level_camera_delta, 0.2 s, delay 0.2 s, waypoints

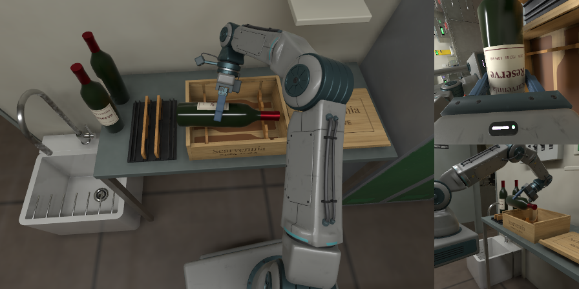R -3 648 446, -21 64 -74, 3 76 65, 73. Base. Camera 824, -1 88 47, 100 1 0

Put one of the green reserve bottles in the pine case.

R536517506504489502490
